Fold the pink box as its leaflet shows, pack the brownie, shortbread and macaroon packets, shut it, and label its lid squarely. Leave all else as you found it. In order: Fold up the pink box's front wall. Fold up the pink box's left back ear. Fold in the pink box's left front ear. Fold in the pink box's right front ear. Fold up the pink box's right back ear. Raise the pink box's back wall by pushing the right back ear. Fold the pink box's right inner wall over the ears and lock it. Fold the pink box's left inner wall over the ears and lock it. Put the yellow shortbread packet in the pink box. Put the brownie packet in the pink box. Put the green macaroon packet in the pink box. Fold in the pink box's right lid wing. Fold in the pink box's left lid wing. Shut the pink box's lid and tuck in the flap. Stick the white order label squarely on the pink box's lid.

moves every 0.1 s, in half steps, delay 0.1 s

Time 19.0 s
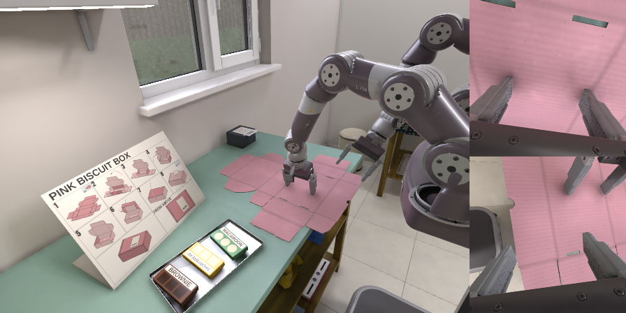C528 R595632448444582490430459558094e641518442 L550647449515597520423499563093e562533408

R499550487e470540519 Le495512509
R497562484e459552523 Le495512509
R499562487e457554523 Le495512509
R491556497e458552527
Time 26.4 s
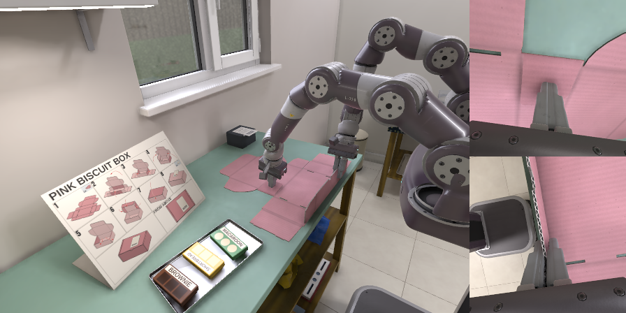C528 R585640452478594474423499564007e612518457 L523646455500596527423482562000e554538406

hold
hold
L532480476501500498510
L564458454501500498513
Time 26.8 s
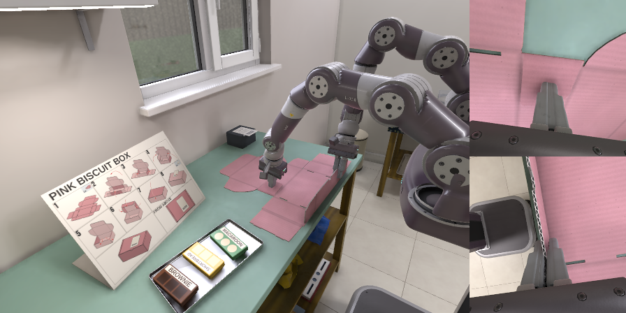C528 R585640452478594474423499564007e612518457 L523646455499596527423482562000e554538406

L581444438
L578442435500500496514
L570446426499502487500
L560450418499502480516
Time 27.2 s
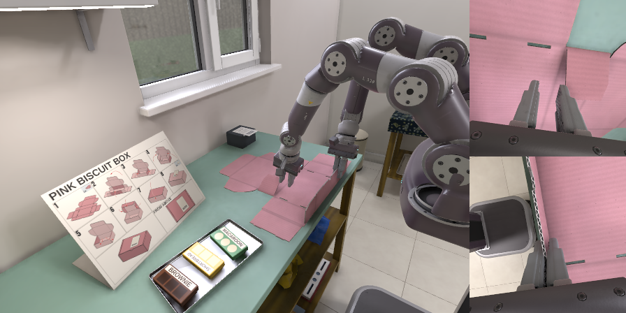C528 R585640452478594474423499563007e612518457 L538636445500596527423483561027e562523399

L554452411500502477500e512444440
L552454406500502477517
L550464401499502478500
L544476399497500484516
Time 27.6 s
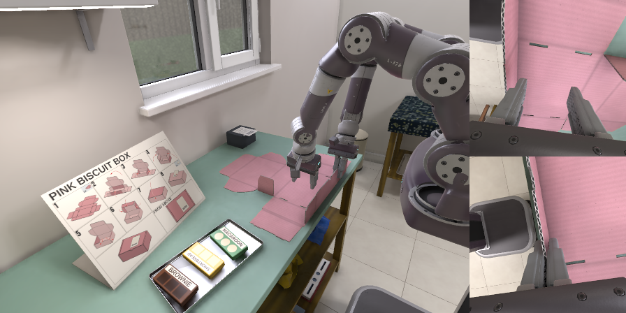C528 R585640452478594474423499563007e612518458 L549626427513595528422493562060e565511387

L539484395498500489500
L533496395500502494515
L529514400
L525534411498500499503
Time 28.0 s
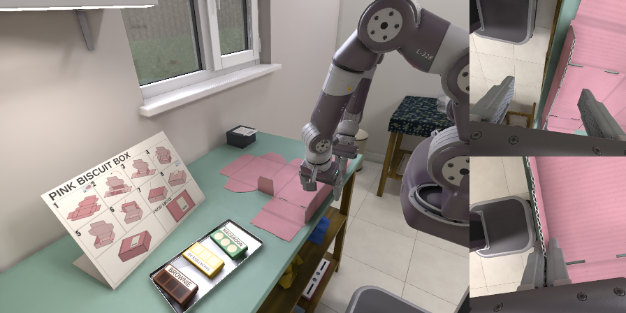C528 R585640452478594474423499563007e612518458 L557623406521594528422499562091e568506374

L514566445
L503588480
Re495510507 L483572506e474568514
L466536523e479542518
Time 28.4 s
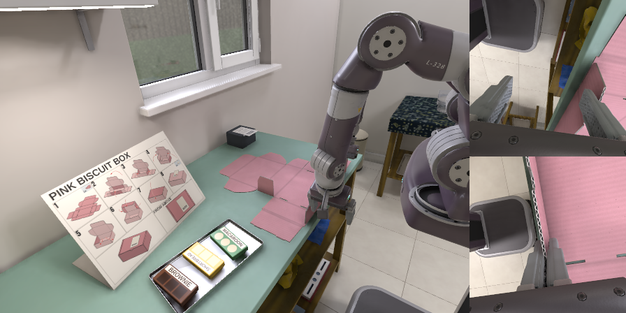C528 R585640452478594474423499563007e612518458 L560636394521594527422500562094e564515370

L461512537e479520522
L464502544e481510527
L474500552e493508531
L486498561
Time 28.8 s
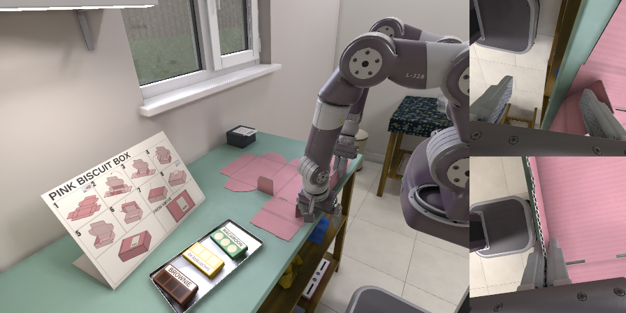C528 R585640452478594475423499564007e612518458 L553641400522594527422500563094e559521374

L504498563
L521498563
L537498554
L550498542
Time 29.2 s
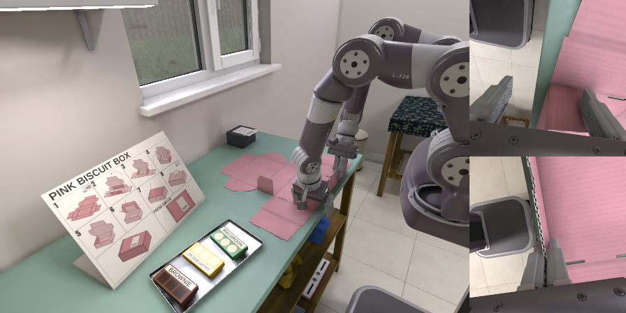C528 R585640452478594475423499564007e612518458 L553641413521594526422500562094e561522382

L562498523
L565498509
L552498498
L539498498
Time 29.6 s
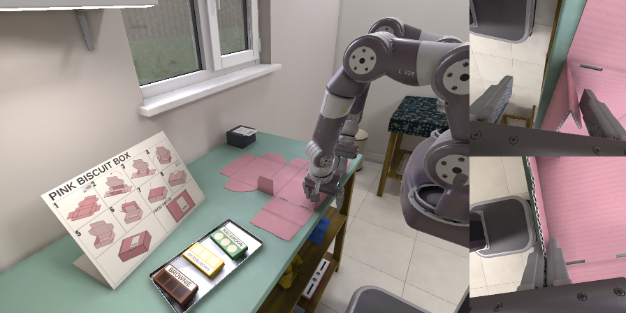C528 R585640452478594475423499564007e612518458 L564640419521594527422500562094e569522386

L527496525
L519494558
L521492570
R501508498497500501500 L524494562500500500468
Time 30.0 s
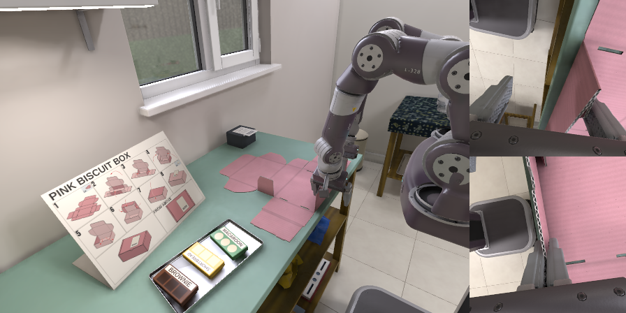C528 R585640452478594475423499563007e612518458 L570640424521594527422500562094e573521389

L509496544
L488496527500500500460
L482498515500502500462
L486498508
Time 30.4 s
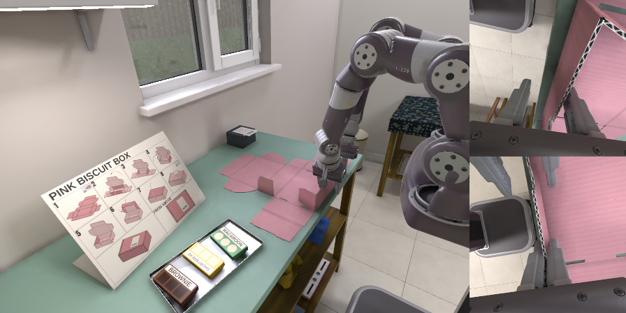C528 R585640452478594475423499563007e612518457 L572639434521594526422500562036e575522395

hold
L497498501
hold
L500500500500498500476
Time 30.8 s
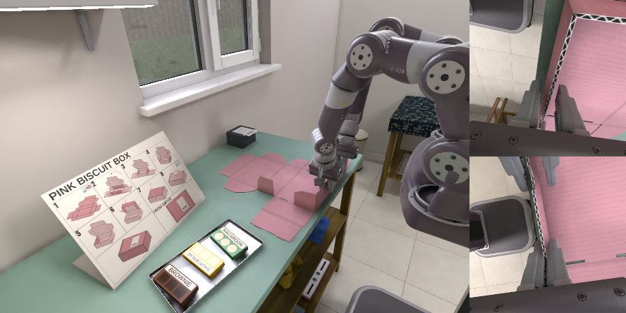C528 R585640452478594475423499563007e612518457 L570639435521594526422500563024e573522396

hold
hold
hold
L497498501500498500500
hold
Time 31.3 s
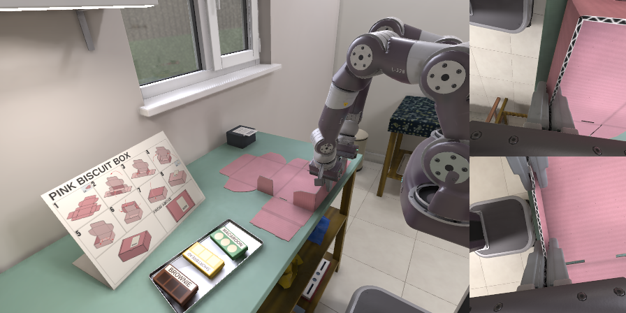C528 R585640452478594475423499564007e612518458 L570639435521594526423500563007e573522395

hold
hold
R507508498498498499533 L499504502
R510506508498498499540 L499508502
R512502547497500501540 L500510500
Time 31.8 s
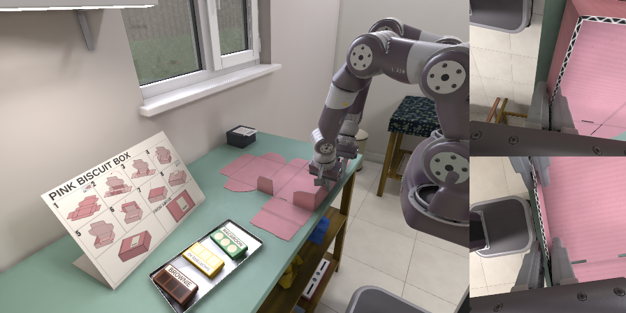C528 R586641452479594474423500563031e612518458 L570639435521594526422500563007e573522395

R517498587499500502540
R534500604500500500538
R542502599
R520502578
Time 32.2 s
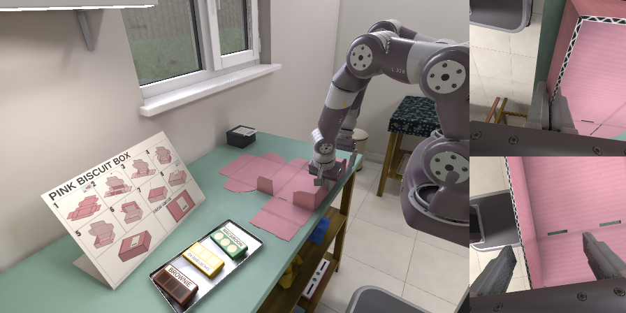C528 R591641469478594473423500563094e617520468 L570639436521594527422500563007e573522395

R486502555
R461500535
R452498525
R443498515
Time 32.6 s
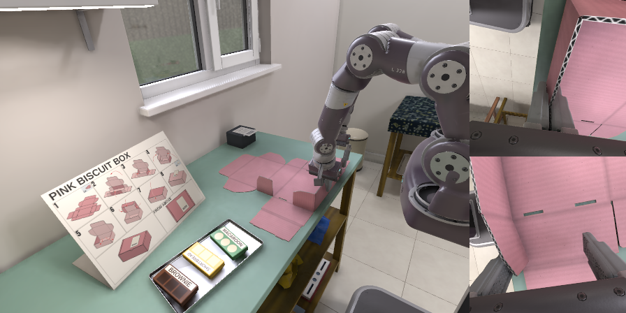C528 R588641480478594473423500563094e619523474 L570639436521594527422500562007e573522395

R437498502
R438498483
R442498468
R454498451
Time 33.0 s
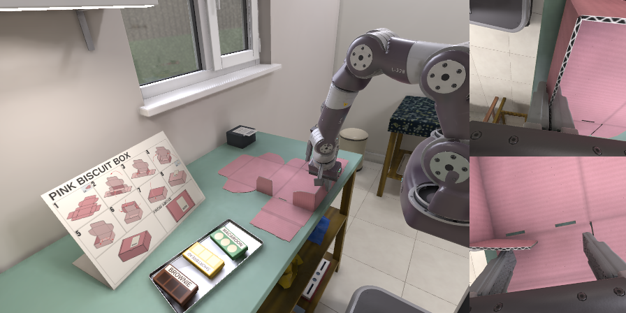C528 R575641479479594473422500563094e613526472 L570639436521594527422499562007e573522395

R467498441
R487498433
R503498435
R513498447
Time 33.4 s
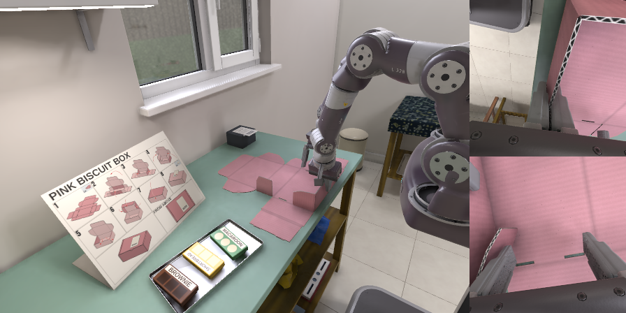C528 R570641466478594474422500563094e607525465 L570639436521594527422499562007e573522395

R515498465
R514500480
hold
hold
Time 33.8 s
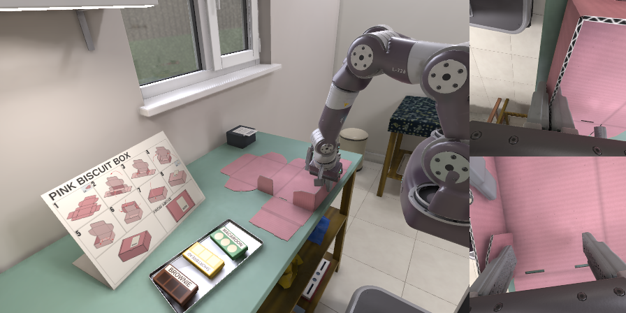C528 R572641461478594474422499563093e607523461 L570639435521594526423499564007e573522395

hold
R481500523498502499476
R459500557500502500460
R459502587500502504460
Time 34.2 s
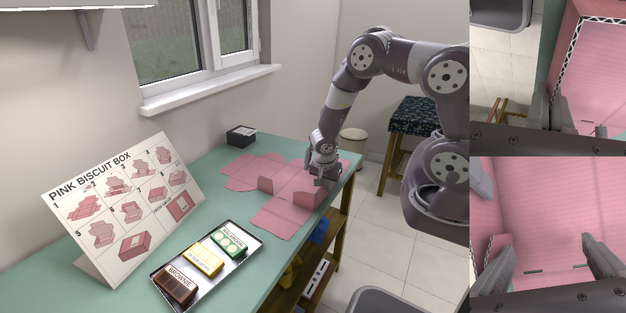C528 R569641464478594473422500563076e607524462 L570639435521594527423499563007e573522395

R477504596502500507472
R497504599504500512500
R509504602505500515484
R515504602505500515500
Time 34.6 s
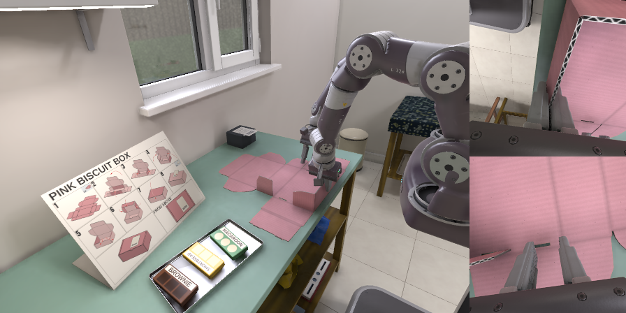C528 R565642484473593474423494563018e609530471 L570639435521594527422500563007e573522395

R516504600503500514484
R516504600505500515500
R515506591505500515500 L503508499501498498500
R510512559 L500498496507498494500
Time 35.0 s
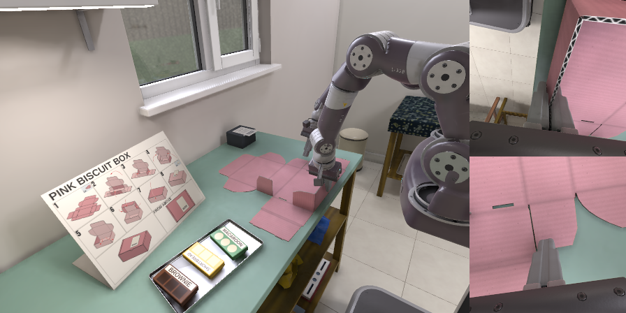C528 R568643505463590477423485562000e616537482 L570639435521594527422500563007e573522395

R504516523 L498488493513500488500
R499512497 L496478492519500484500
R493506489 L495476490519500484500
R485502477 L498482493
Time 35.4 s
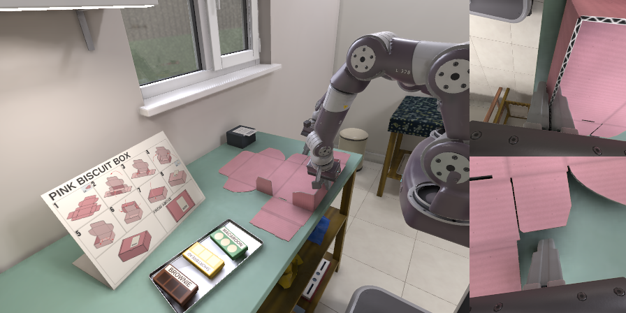C528 R569646510461589477424483562000e618542486 L569636435528590535422499563007e572522391

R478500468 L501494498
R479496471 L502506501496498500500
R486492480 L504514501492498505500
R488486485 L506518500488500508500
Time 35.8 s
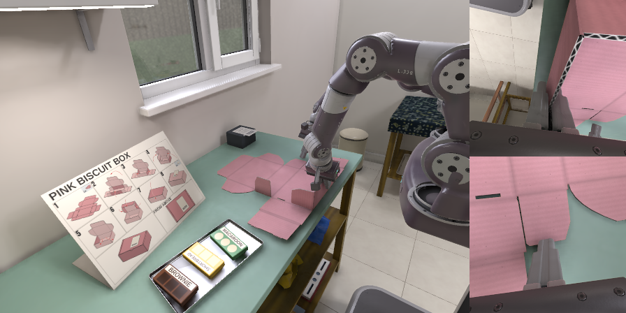C528 R565646505461589478424483562000e615541483 L569636435529589536422500562007e571522389

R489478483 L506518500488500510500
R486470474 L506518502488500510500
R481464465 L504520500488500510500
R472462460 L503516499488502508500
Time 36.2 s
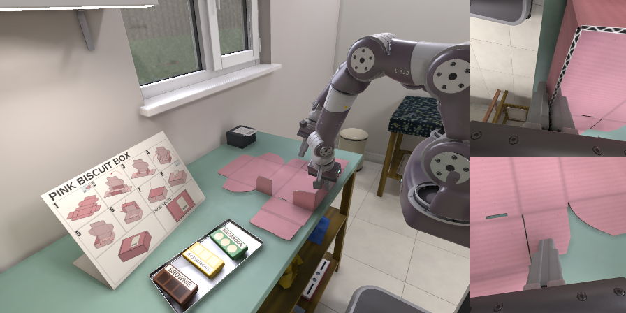C528 R562641500461589478424482562000e614537480 L570639436524592531422499562007e573523392

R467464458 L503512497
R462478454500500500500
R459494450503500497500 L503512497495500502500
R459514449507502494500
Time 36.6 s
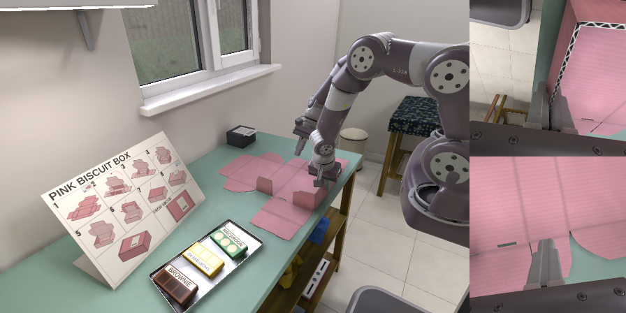C528 R555635491461590478424482563000e611531474 L570639436522593529422499562007e573523394

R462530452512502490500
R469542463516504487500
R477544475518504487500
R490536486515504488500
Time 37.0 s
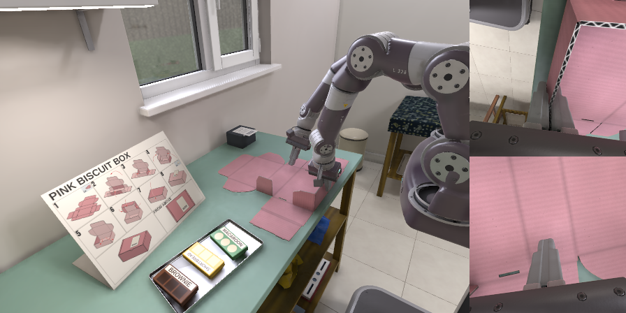C528 R547642482469594487424483563000e603533466 L570639436522593528422499562007e573523394

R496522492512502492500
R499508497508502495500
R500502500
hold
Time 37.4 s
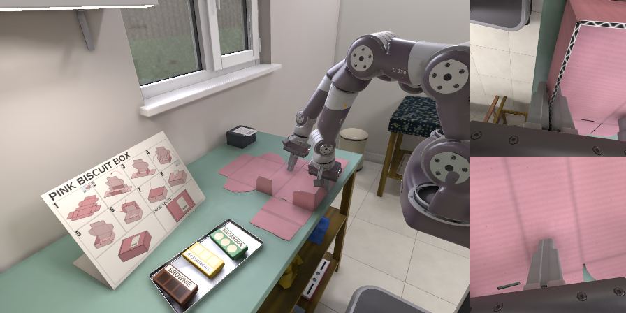C528 R546646481474596495424483563000e598536462 L570639436521594528422499562007e573523394

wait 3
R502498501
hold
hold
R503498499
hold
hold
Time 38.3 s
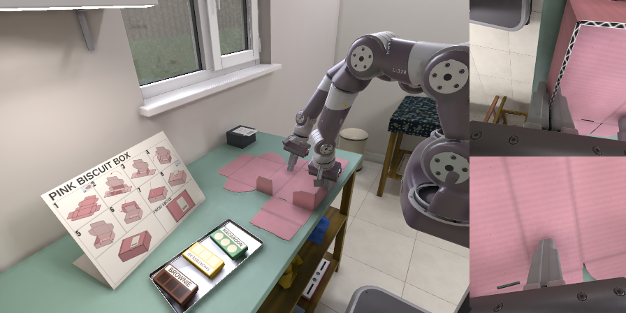C528 R546646481474596495424482563000e598536462 L570639436521594528422499562007e573523394

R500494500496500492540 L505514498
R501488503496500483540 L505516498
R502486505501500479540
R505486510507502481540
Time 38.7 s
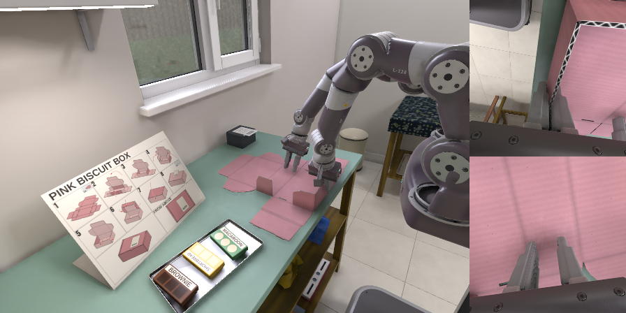C528 R547645481479598493423488563040e598537462 L570639436521594528422499562007e573523394

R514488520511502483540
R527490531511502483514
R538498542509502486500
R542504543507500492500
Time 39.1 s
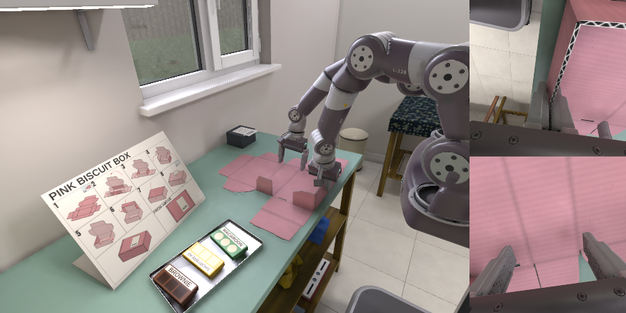C528 R549643485492600500423494563094e597537461 L570639436521594528422499562007e573523395

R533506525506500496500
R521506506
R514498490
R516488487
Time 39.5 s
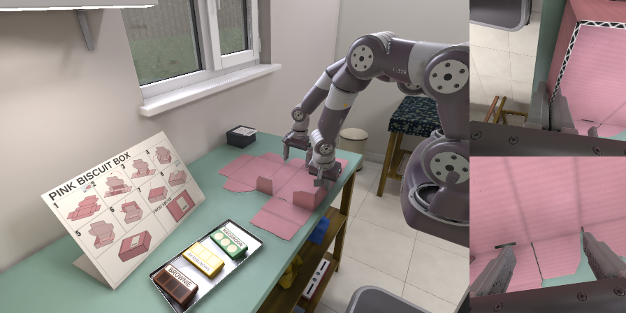C528 R556644490496600504423494563094e599536463 L570639436521594528422499562007e573523395

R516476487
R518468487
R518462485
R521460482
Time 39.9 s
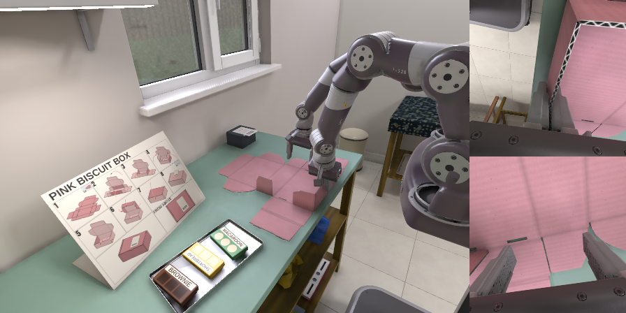C528 R559640488496600504423494563094e601531461 L570639436521594528422499562007e573523395

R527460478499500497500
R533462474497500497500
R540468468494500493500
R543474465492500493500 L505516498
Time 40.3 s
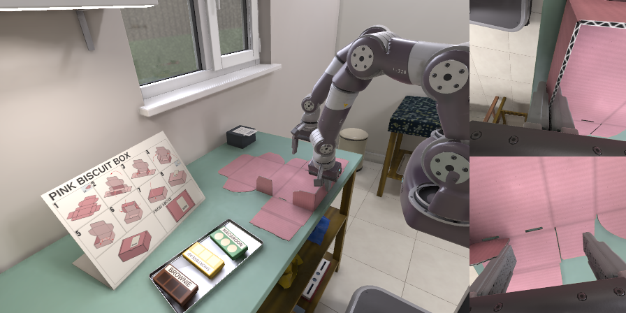C528 R564632483496600503423495563094e605522458 L570639436521594528422499562007e573523395

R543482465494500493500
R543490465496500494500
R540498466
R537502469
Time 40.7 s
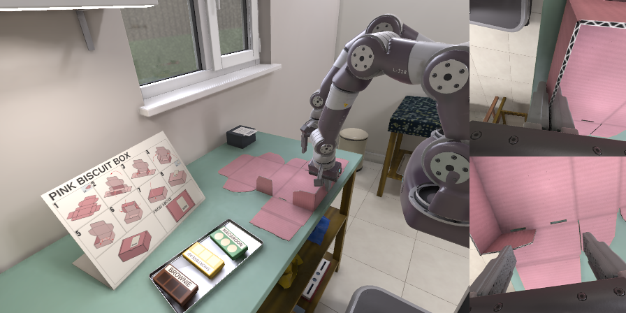C528 R573628476500600500423500563094e609515455 L570639436521594528422499562007e573523395

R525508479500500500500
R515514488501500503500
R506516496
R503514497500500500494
